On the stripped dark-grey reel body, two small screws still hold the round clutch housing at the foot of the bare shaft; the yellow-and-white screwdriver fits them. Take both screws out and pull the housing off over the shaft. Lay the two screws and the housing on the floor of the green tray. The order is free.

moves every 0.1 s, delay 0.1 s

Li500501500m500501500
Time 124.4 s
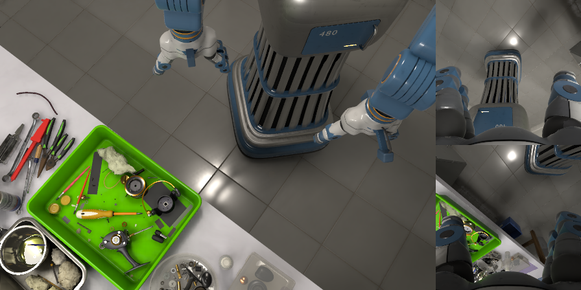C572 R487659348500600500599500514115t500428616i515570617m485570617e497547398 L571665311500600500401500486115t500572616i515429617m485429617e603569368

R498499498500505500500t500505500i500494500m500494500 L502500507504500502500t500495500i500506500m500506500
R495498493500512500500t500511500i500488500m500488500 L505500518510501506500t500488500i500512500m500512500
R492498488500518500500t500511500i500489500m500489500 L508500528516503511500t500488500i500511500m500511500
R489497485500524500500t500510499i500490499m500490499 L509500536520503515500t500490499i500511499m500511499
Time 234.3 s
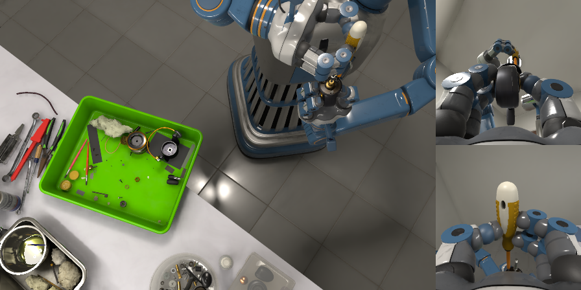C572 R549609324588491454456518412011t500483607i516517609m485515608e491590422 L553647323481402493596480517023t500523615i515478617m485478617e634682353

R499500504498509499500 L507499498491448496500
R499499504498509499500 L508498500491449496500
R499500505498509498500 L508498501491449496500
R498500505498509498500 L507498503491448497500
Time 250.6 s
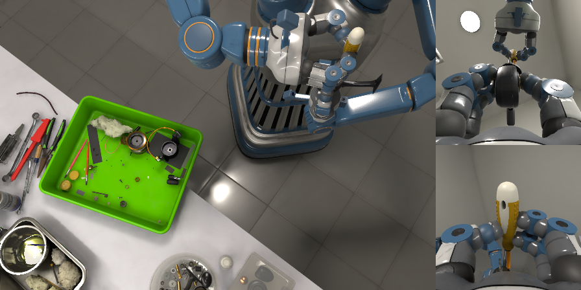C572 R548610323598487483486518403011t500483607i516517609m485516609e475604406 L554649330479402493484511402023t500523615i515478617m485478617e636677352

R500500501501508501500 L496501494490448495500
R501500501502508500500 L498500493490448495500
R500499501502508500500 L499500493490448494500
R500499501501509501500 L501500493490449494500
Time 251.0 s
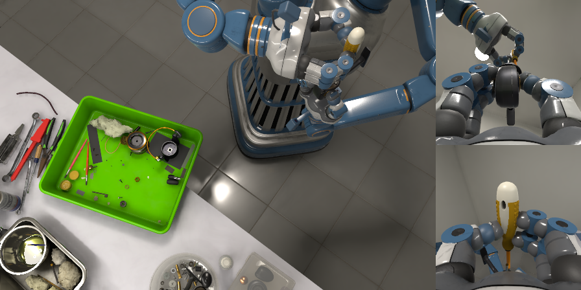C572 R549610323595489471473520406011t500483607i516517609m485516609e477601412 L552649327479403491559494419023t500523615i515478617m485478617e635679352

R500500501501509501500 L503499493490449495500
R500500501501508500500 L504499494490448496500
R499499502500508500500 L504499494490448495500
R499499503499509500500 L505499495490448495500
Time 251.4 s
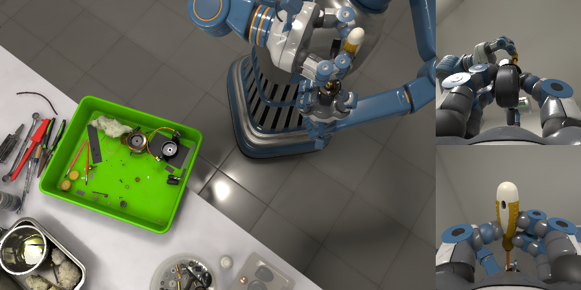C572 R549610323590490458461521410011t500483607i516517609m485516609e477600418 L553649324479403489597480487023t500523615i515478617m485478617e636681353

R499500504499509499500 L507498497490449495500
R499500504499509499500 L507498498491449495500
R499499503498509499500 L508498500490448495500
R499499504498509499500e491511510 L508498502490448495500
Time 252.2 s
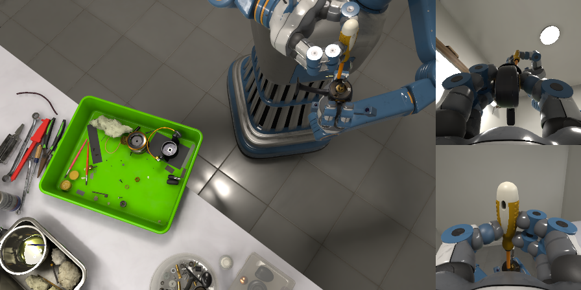C572 R547610326575485436438519424011t500483607i516517609m485516609e469609429 L559648323483402488507487599023t500523615i515478617m485478617e640688356

R500500504499509498500 L504498507490448496500e503506503
R500500503499509499500 L502498508490449496500
R499500502500508499500 L500498507491453496500e502499500
R500500501501507499500 L500499506492458496500e500495498
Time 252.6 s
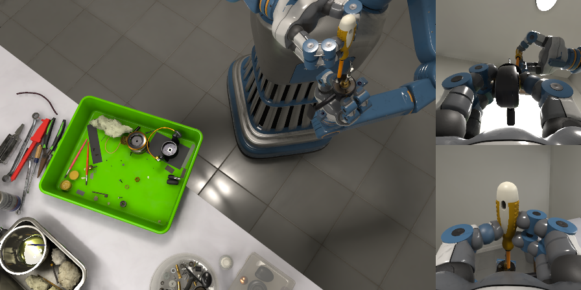C572 R547611328565483426429520433011t500483607i516517609m485516609e474604434 L560648326484402490433503575023t500523615i515478617m485478617e641691358

R500499501501505499500 L498499506493466497500
R500500501501504499500 L499499504495474498500
L499499502497483498500
R500499500500501500500 L499498502498490499500
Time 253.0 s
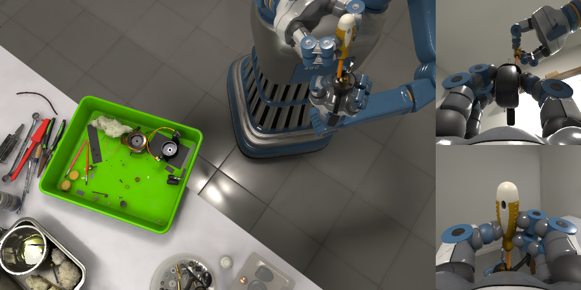C572 R547611328558483421424522439011t500483607i516517609m485516609e479600437 L560648328484402492405513530023t500523615i515478617m485478617e641691358

R500499500500501500500
L500499500499499500500
hold
hold
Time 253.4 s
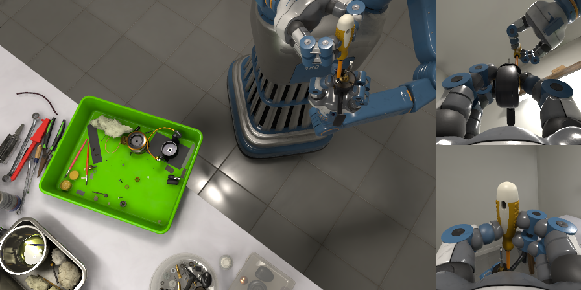C572 R547611328557483420423522440011t500483607i516517609m485516609e480599437 L560647328484402493403514520023t500523615i515478617m485478617e641692358

R500500501
hold
R500501501
hold
hold
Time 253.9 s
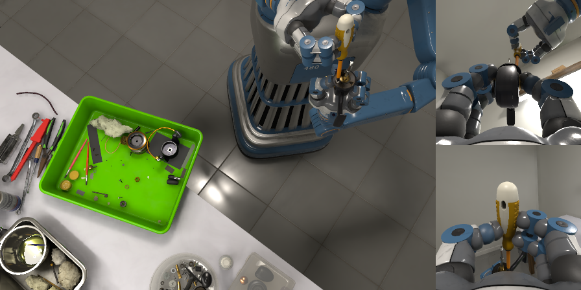C572 R547611328557483420423522440011t500483607i516517609m485516609e480599437 L560647328484402493403514520023t500523615i515478617m485478617e641692358

R499501501i499491494m500493496 L500499501
hold
R498500501
hold
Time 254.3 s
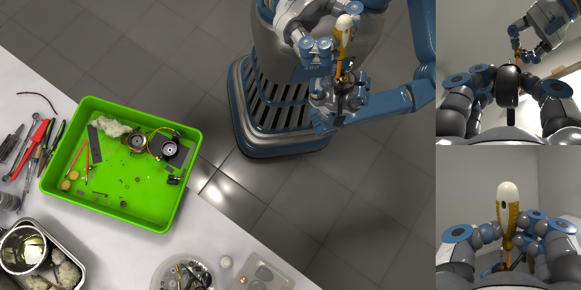C572 R547611328557483420423522440011t500483607i516517609m485515609e480599437 L560647328484402493403514520023t500523615i515478617m485478617e641692358

R499500501
R499500501
R499500502
hold
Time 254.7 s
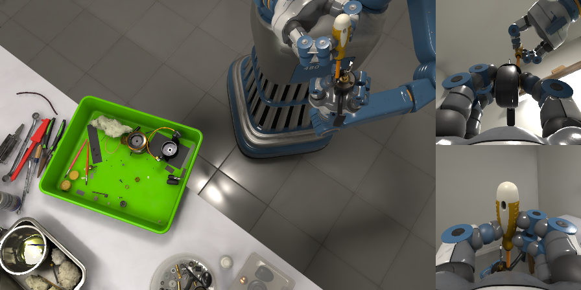C572 R546612329557483420423522440011t500483607i516517609m485515609e480600438 L560647328484402493403514520023t500523615i515478617m485478617e641692358

R500499502
R501499502t500509494i499492495
Rt500507495i499494496m500496497
hold
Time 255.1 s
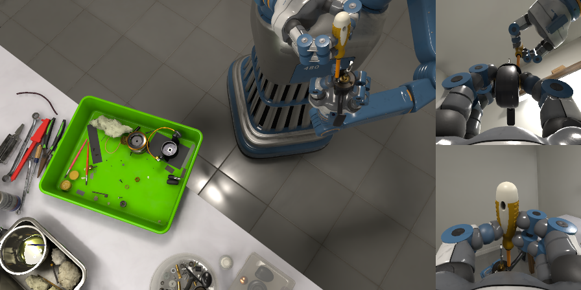C572 R546611329557483420423522440011t500483607i516517609m485516609e480600439 L560647328484402493403514520023t500523615i515478617m485478617e641692358

R500500501
Rm499495497
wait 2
R501499501e497502499
Re498502499
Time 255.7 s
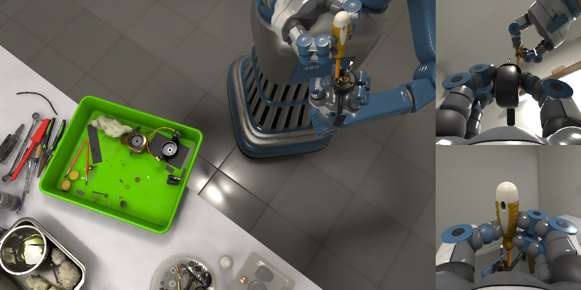C572 R546611329557483420423522440012t500483607i516518609m485516609e480600439 L560647328484402493403514520023t500523615i515478617m485478617e641692358

R501500500
R502500500
hold
R501499501m499494496
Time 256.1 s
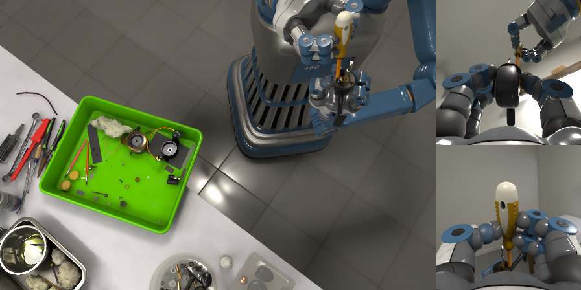C572 R547611329557483420423522440012t500483607i516518609m485516609e479600438 L560647328484402493403514520023t500523615i515478617m485478617e641692358

R501499501t500508494i499492496m499493496
R502499501i499493496
Rt500507495m500494496
Rt500508494i499492496m500493496
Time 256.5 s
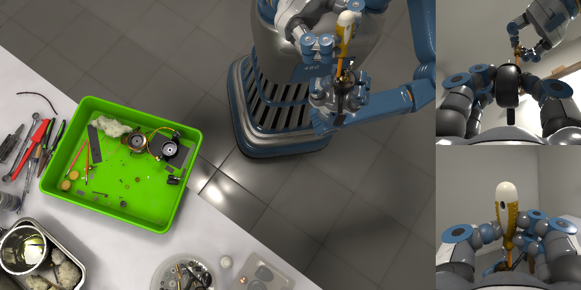C572 R547611330557483420423522440012t500483607i516517609m485516609e480600438 L560647328484402493403514520023t500523615i515478617m485478617e641692358

Rt500509493i499492495m499492495
Rt500510493i499491495
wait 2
R501500498502499501500 Li490513493m509513493
R502500495504499503500
R503501491507499504500
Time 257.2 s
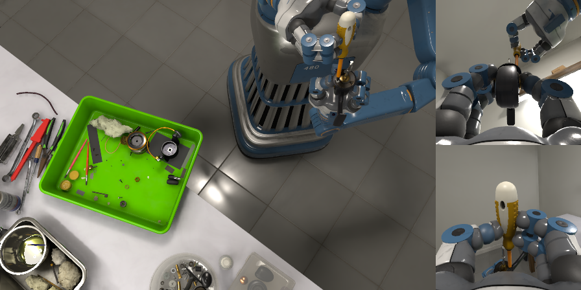C572 R548611329558485420423522440011t500483607i516517609m485516609e480600438 L560647328484402493403514520023t500523615i515478617m485478617e641692358

R505500490508499504500t500508495i498493496m499494496
R505500492507498504500t500507495
R504500495505498504500 L500499500500501500500
R501501498503498502500 L500499500501507500500
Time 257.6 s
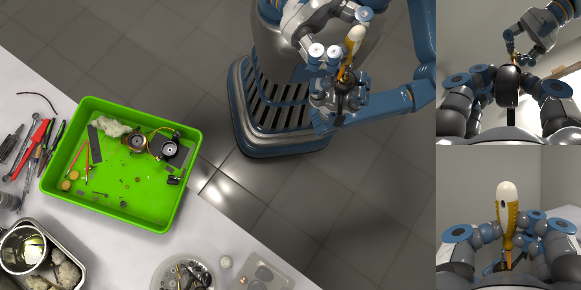C572 R550611325560497420423523441012t500483607i516517609m485516609e479600435 L560648328484402493403514521023t500523615i515478617m485478617e641692358

R500500500501498500500 L501498499503514501500
R500499501499496500500 L501498497505525502500
R500499501499494500500 L501498495506536503500
R499499501498493499500 L500499493507545503500
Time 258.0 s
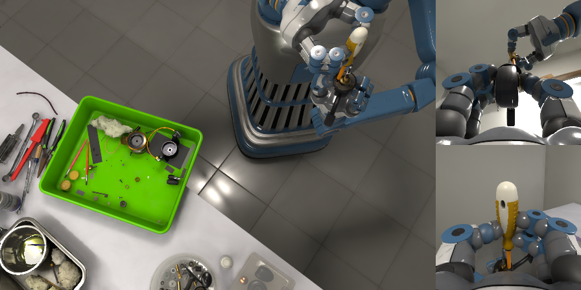C572 R550611325564499424426523437012t500482607i516517609m485516609e474604432 L561648327484402492413510549023t500523615i515478617m485478617e642690358

R499500500498492499500t500508494 L499499492509551504500
R499499501498491499500t500509493i499492495m500493496 L498499493510553504500
R499500500499491499500t500511492i499491494m500492495 L496500493510554504500
R500500499499492499500 L495501494509554504500
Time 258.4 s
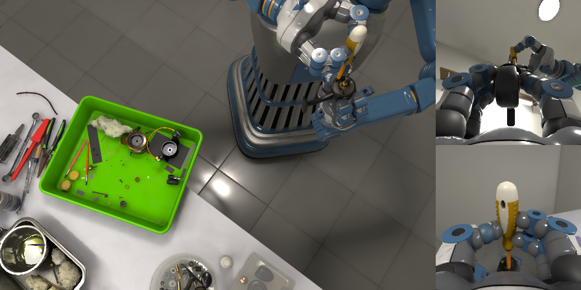C572 R549611325573496432434522428011t500483607i516517609m485515608e459624420 L560648324483402491472496596023t500523615i515478617m485478617e641686356

R502501500499491500500t500508495i499493496m500494497 L494500495509554504500
R501500501499491500500t500507495m500495497 L493500497510554504500
R500500500499491499500 L492500498510553504500
R500500500498491499500m499495497 L493499501510553504500
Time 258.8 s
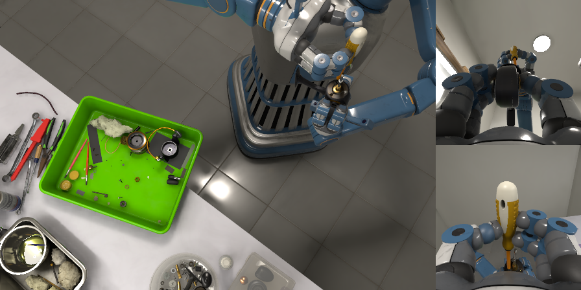C572 R549611324582494443445521419011t500482607i516517609m485515609e454649402 L557649322481402492552483584023t500523615i515478617m485478617e637682354

R500500500498491500500 L493500502510554504500
R500500500498492500500t500508494 L492500503510554504500
R500500501498492499500t500509493i499492495m500494496 L493499505510553504500
R501500501499491499500e507516485 L494498507509553504500
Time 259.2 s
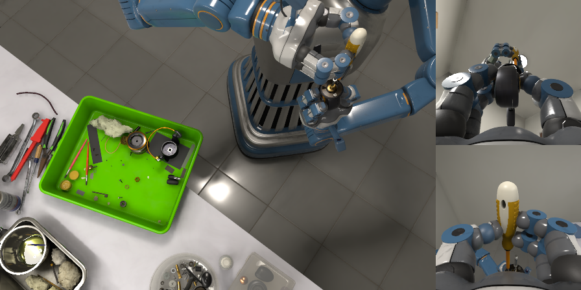C572 R549611324588492454456519412012t500482607i516517609m485515609e457663390 L554649323481402492597480517022t500523615i515478617m485478617e634680353

R500500500499491499500t500510492i499491494m500493495 L495498507509554504500
R500500500498491500500t500511492e507511487 L497498507510554504500
R500500501498491500500i499490494m499492495 L499498508510553504500
R500500501498492499500 L500497509509553504500
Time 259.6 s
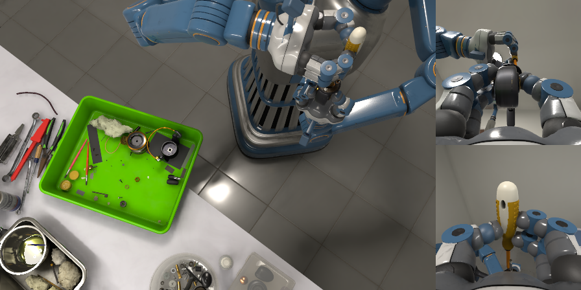C572 R549612324594491467469517407011t500483607i516517609m485515608e460670384 L552649326482402493578490438022t500523615i515478617m485478617e632678352

R500500500499492499500e507507489 L501497508509554503500
R500500500499491500500e506501490 L503497507509554503500
R501500500498491500500e505498491 L505497507509553504500
R501500500498492499500 L506496505509553504500
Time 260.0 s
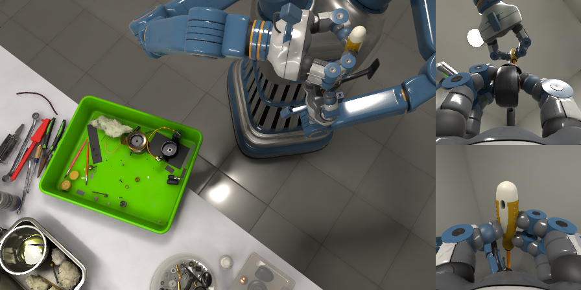C572 R549612324597489480482515403011t500483607i516517609m485515609e463673378 L553649329482402494508505400022t500523615i515478617m485478617e633676352

R500500500499492499500e505499492 L507496504509553503500e509503502
R500500500499492500500 L507497503509551503500
R501500501499492500500e505497492 L507497501508546503500
R500500501499494499500 L505497500506537503500
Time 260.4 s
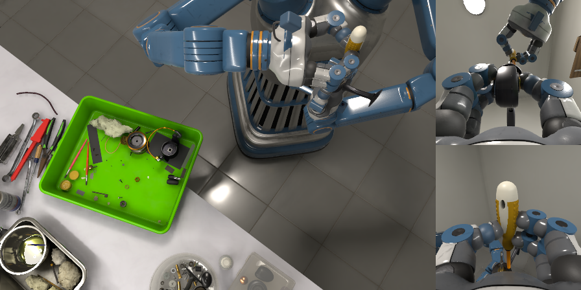C572 R550612324599488492494513401011t500483607i516517609m485515609e466673375 L556648330483402493436516425022t500523615i515478617m485478617e636676352

R500500500499496500500e500496499 L503498500504527502500
L502499500502514501500
L501500501
L500501501
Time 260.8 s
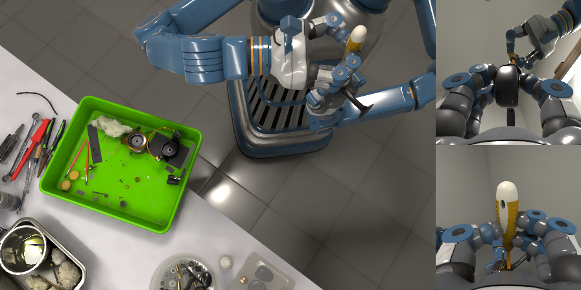C572 R550612324599488498499512401011t500483607i516517609m485515609e467671373 L558648330484402493414518451022t500523615i515478617m485478617e637675352

L500502501500500500500
L500502501
hold
L500501500
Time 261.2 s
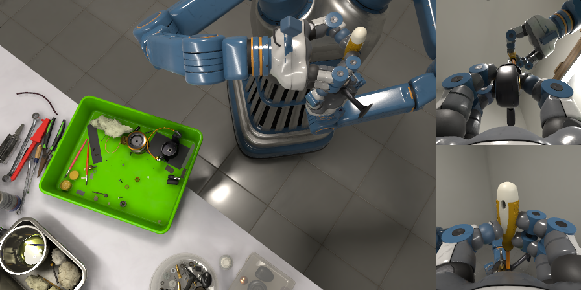C572 R550612324599488498499512401011t500483607i515517609m485515608e467671373 L558649330484402493414518451023t500523615i515478617m485478617e637675352

R500499501
hold
hold
R500499501500502500500 L499499501498489499500
R500499501501504500500 L497499501495477498500
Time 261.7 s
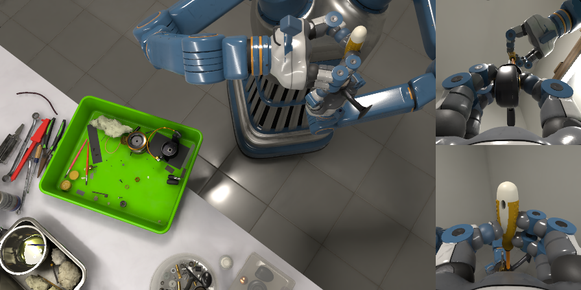C572 R550612324599488498499512401011t500483607i515517609m485515608e467671373 L558649330484402493414518451023t500523615i515478617m485478617e637676352

R499499501501505500500 L495499501493466497500
R499499500501506500500 L493500500493457496500
R500499500502508500500 L493500499492452495500
R500499501502508501500 L493500497491450495500
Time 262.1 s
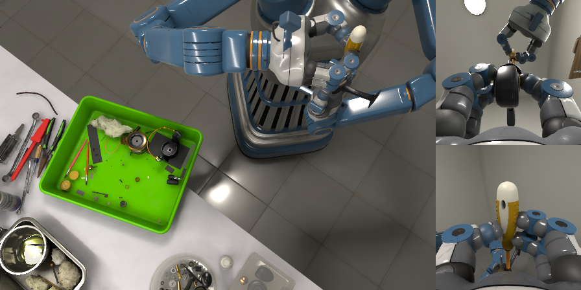C572 R549611324599488490492514401011t500483607i515517609m485515608e464670377 L556650330482402493449515415023t500523615i515478617m485478617e636677352

R500499501501508501500 L494499496490449495500
R499499500501509500500t500511491 L495499495491448495500
R499498500502509500500m500493496 L497499494491448495500
R500497500502508501500 L498499493491448495500
